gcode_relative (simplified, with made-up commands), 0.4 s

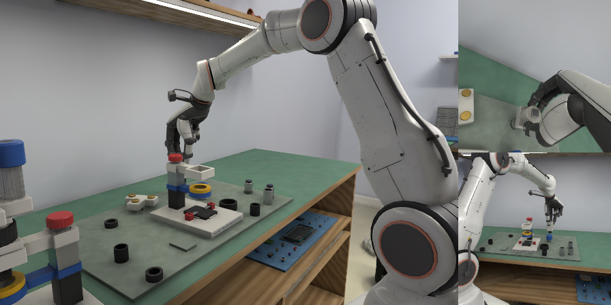R 784 14 124, 0 0 -100, 100 4 0, 30, tips 22 41 176, 33 94 178, 8 93 178, -13 57 85, -30 57 76. Base. Camera -117 462 359, 80 -56 -21, -57 -82 1

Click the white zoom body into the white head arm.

G91 G1 X-30.8 Y8.1 Z73.2 A0.3 B-0.3 C-13.2 S15.8
M100 (thumb) -1.6 -2.2 1.6
M100 (index) 0.5 1.0 1.0
M100 (middle) 0.1 1.1 0.5
M100 (ring) -0.5 0.3 -1.4
M100 (little) -0.5 1.0 -2.4
